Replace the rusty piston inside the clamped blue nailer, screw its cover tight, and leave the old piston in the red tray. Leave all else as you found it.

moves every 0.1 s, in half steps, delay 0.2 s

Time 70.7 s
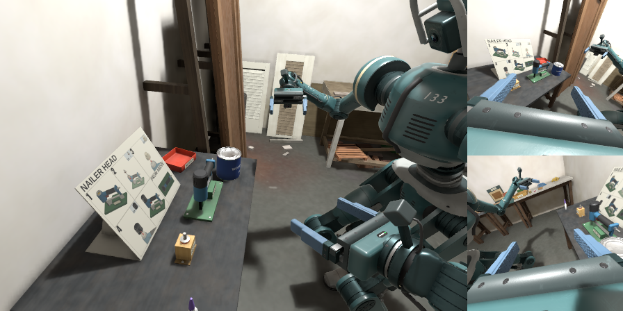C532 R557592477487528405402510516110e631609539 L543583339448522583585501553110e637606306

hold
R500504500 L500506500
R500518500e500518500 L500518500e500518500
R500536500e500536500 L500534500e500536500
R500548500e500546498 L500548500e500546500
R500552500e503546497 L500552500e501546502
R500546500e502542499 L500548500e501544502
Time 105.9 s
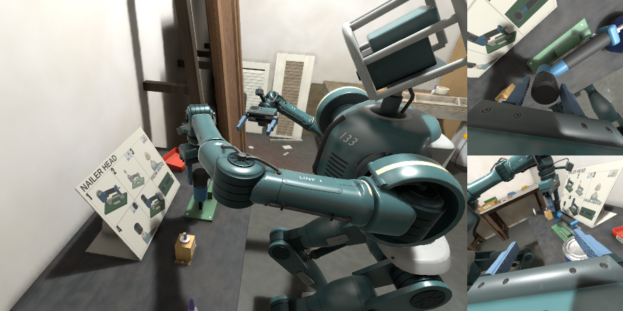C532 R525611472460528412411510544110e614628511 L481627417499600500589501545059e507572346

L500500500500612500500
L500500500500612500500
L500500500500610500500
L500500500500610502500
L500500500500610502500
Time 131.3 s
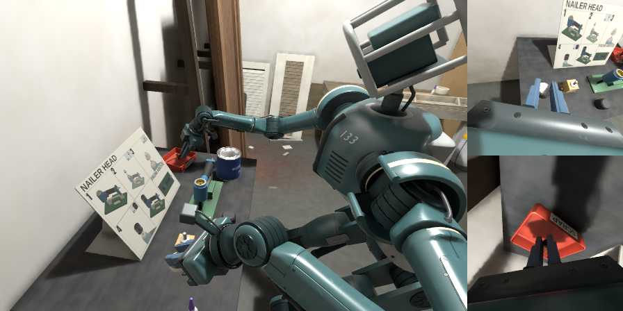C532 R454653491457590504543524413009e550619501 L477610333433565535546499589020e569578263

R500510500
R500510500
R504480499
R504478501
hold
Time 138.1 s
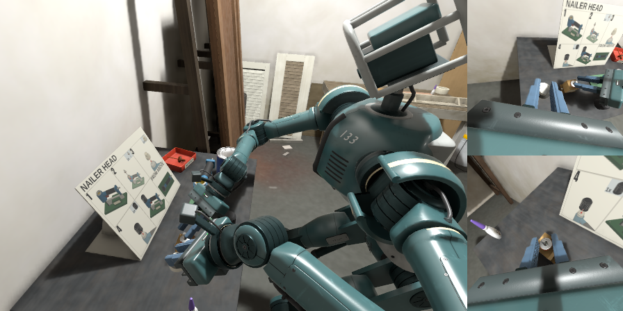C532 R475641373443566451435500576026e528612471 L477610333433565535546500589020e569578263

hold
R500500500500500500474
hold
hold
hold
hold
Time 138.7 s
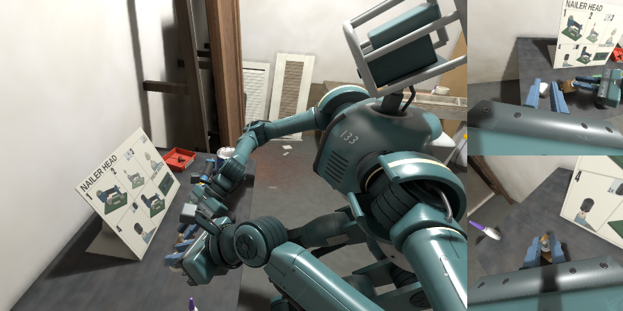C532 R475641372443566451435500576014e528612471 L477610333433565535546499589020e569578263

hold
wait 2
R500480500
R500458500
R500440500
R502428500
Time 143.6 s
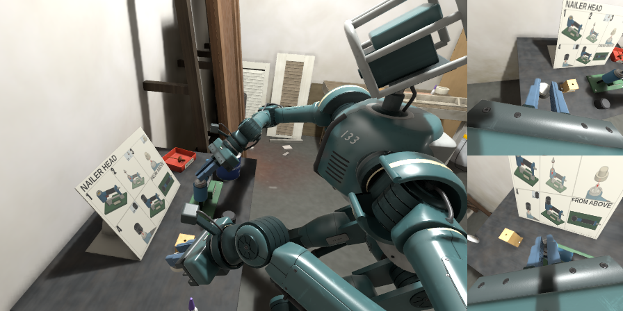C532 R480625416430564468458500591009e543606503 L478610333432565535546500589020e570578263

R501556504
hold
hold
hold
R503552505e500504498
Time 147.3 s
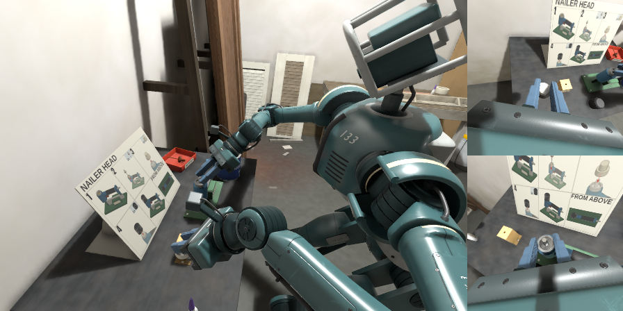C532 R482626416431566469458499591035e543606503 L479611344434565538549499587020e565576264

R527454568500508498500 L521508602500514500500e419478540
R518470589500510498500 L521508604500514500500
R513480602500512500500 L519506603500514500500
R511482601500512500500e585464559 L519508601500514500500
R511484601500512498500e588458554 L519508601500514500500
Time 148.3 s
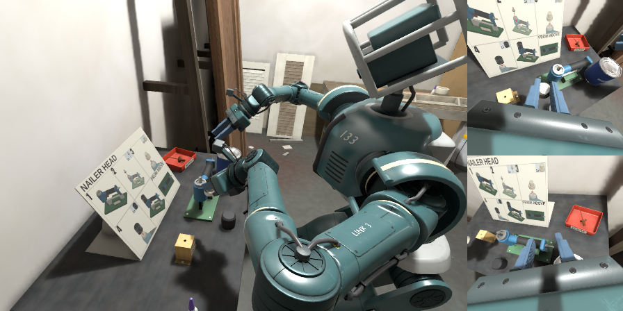C532 R491611461428567481475500597040e575589527 L489615398444565552568500574020e522569293

R503498521 L505502522
hold
hold
hold
R500500500 L500500500
hold
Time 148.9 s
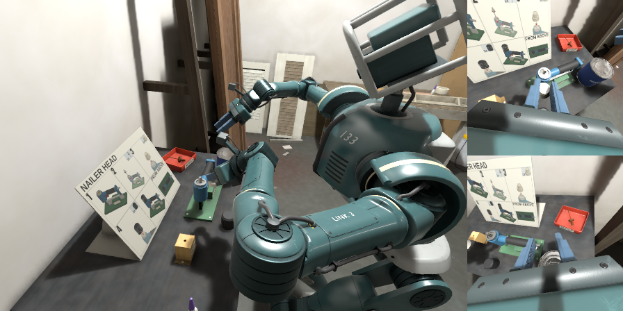C532 R492610469428567483477499597040e585585530 L491615407445564553570500572020e515569304

hold
L487500511
L474500525
L465500535e485492536
L460500538
L463504536
L468508529
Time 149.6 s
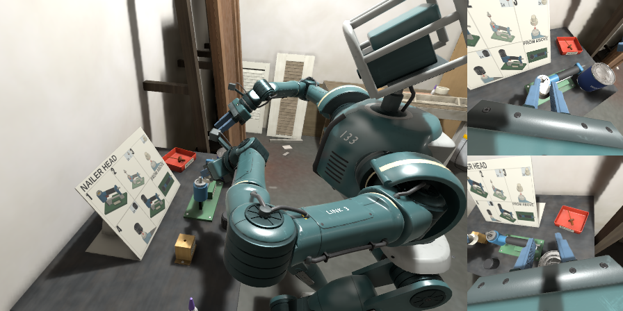C532 R492610469428567483477499597040e585585530 L485615413445565553570500572020e513569308

L479510518
L492516506
L500516502
L500514500
hold
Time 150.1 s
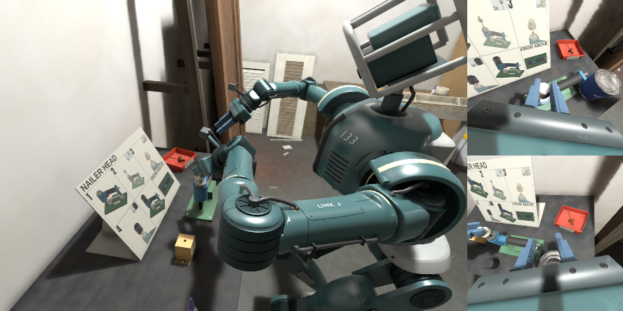C532 R492610469428567483477499597040e585585530 L479618418445565553570500572020e510571314

hold
L500500500
hold
L500502500
L500506500
L500512500
L500516500
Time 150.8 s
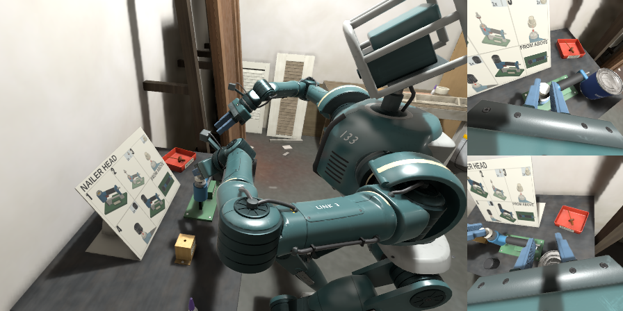C532 R492610469428567483477499597040e585585530 L479620418445564553570500572020e510572315

L500516500
hold
hold
L500502500500500500540
L500502500500500500540
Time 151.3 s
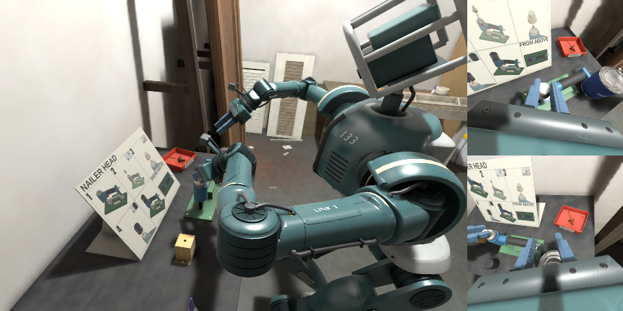C532 R492610469428567483477499597040e585585530 L479622418445564553570500572020e510574315

L500502500500500500540
L500500500500500500539
hold
hold
hold
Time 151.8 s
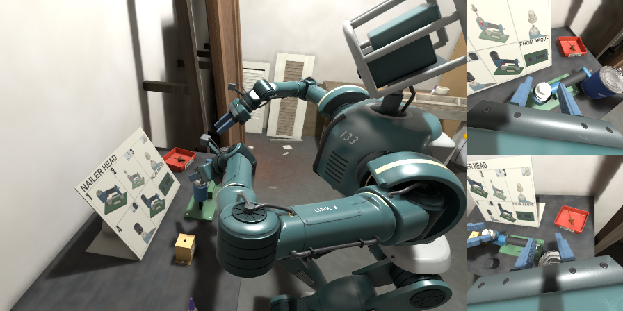C532 R492610469428567483477499597040e585585530 L479623418445564553569500572055e510575315

hold
L500496500
L505486495e503482497
L513474487499498498500
L528468478497492485500
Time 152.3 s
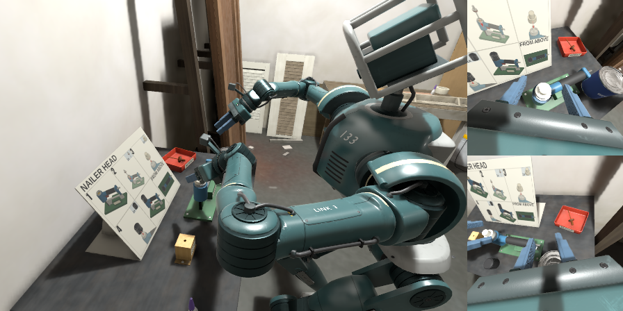C532 R492610469428567483477499597040e585585530 L479622418445564553570500572071e510574315

L538472470494486472500
L542504471491476459500
L540538477487468450500
L540558481481464448500
L541562481479464450500e486506540
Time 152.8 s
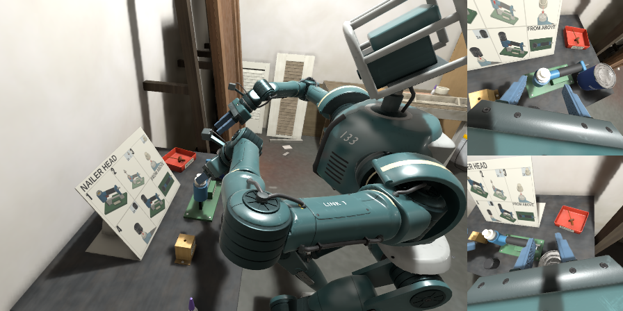C532 R492610469428567483477499597040e585585530 L488619411456579543557488581071e512567313

L542564479479460452500e488508542
L540562477478460456500
L540562477474462461500
L536558480475466467500
L528546486483474477500
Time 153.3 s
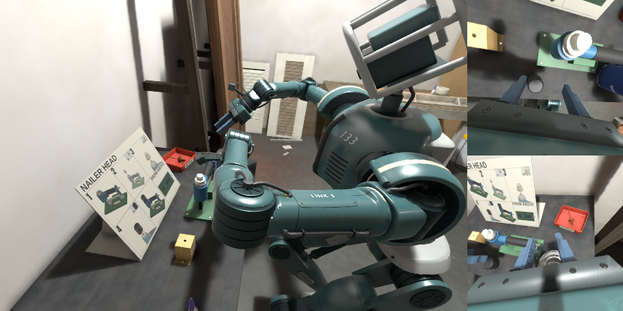C532 R492610469428567483477499597040e585585530 L499636406486598514518488598071e508570322

L519532490489484487500
L508516494495494495500
hold
hold
hold
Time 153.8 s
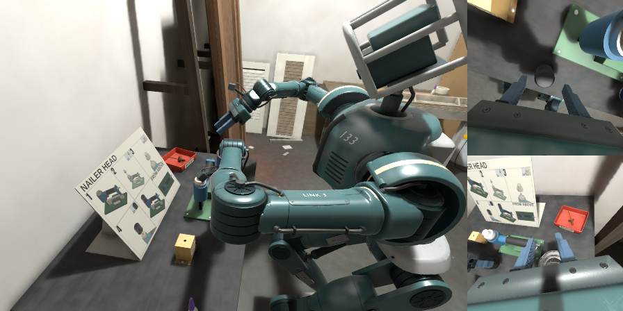C532 R492610469428567483477499597040e585585530 L505645403500600501500499600071e507575328

L498514500
L499530498
L499542498
L500546500
L500542500
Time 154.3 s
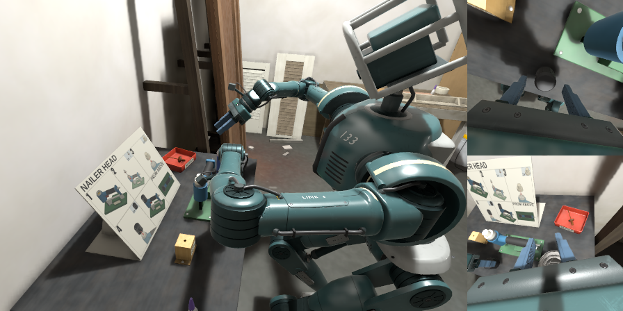C532 R492610469428567483477499597040e585585530 L504649402500600501500499600071e507577328

L500534500
L500520500
hold
hold
hold
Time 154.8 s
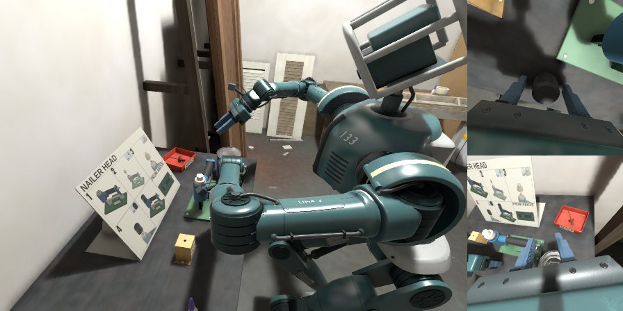C532 R492610469428567483477499597040e585585530 L504658402500600501500499600071e507582329

L500500500500500498460
L500500500500500498460
L500500500500500500460
L500500500500500500460
L500500500500500500460
L500500500500500500490
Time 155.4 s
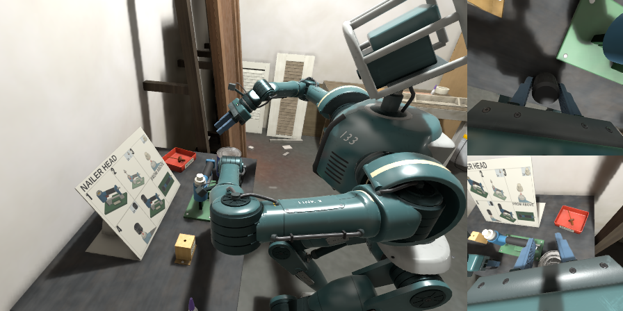C532 R492610469428567483477499597040e585585530 L504658402500600502500498600046e507582329

L500500500500500500490
L500500500500500500490
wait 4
L500484500
L500464500500496500500
L498438501498478500500
L495418503498456500500
L488406505498434500500
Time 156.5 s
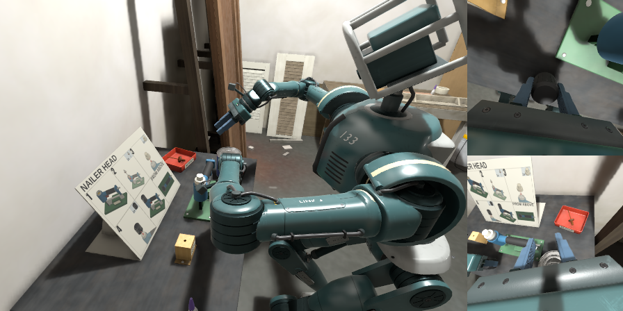C532 R492610469428567483477499597040e585585530 L504654402500600502499498600045e507580329

L483402510498418500500e504440509
L475406517498408500500
R500500500 L466414521498404500500
L456428529500404498500
L447440535500404500500
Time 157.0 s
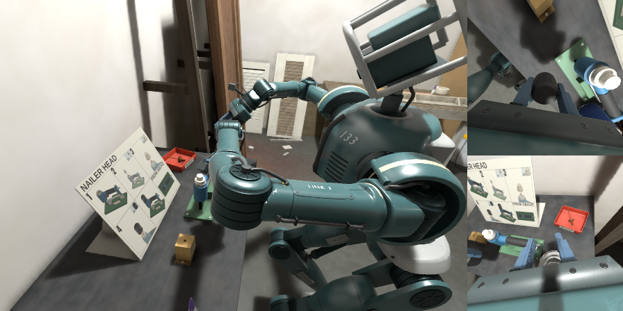C532 R492610469428567483477499597040e585585530 L501629405500600500440500580045e507567330

L439462539500412500500
L435484540500426502500
L447498533500448502500
L464504522500468502500
L483506510500486500500
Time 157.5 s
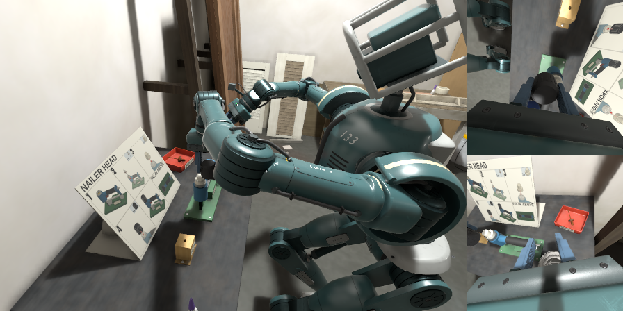C532 R492610469428567483477499597040e585585530 L486616414500600500400500509045e508560342

hold
hold
hold
hold
L499514498
L499530498
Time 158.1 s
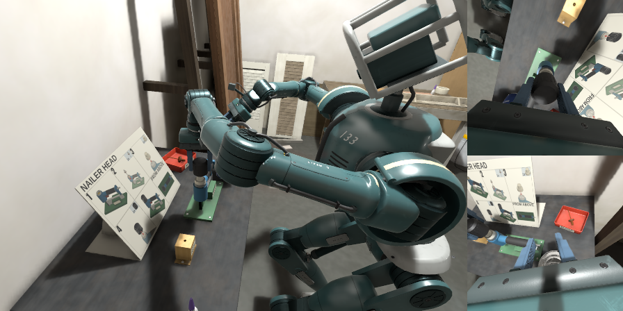C532 R492610469428567483477499597040e585585530 L481617417500600500400500494045e508561347

L498538500
L500536500
L500526500
L500516500
L500512500
